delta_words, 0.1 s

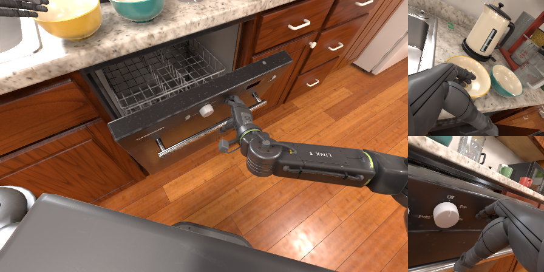R 60 431 355, -44 72 55, 18 -53 83, 81, tips 13 -10 103, 15 83 106, 3 90 105, -11 90 102, -24 88 86. L -293 135 380, 83 41 38, 49 -23 -84, 81, tips 13 10 103, 18 -89 104, 3 -89 105, -11 -90 102, -24 -88 86. Camera 1170, 0 84 54, 100 0 0

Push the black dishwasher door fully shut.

R left 27 up 16 away 53 tipaway 3 ccw 5 tipright 6i504510497 L left 1 down 1 away 2 tipaway 0
